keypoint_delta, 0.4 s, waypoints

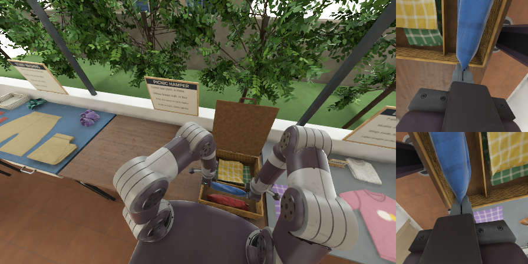R 282 777 225, 1 100 1, 32 -1 95, 7. L 53 776 297, 0 100 0, -30 0 -95, 6. Base. Head 15 48. Camera 959, 0 75 67, 100 0 0

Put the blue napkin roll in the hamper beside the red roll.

R499499499502501505499501496 L499500499503499505500499496 B500481499
